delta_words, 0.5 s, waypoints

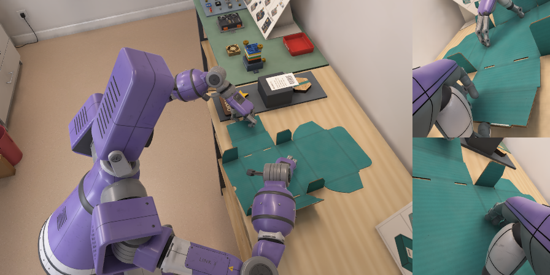R 155 1029 635, 2 100 1, 44 -2 90, 96, tips 14 -23 117, 21 115 118, 4 116 119, -13 117 115. L 49 1011 882, 11 99 -8, -79 14 60, 26, tips 16 -18 106, 17 -75 107, 6 -44 74, -10 -40 66. Base. Camera 1898, -8 77 63, 100 10 0

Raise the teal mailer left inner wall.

R left 2 down 8 near 1 tipnear 1 tipleft 1t501500500i500499501m501499501r500500500 L right 17 up 49 near 44 cw 1 close 1t500500500i500500500m500500500r500500500 B500500500
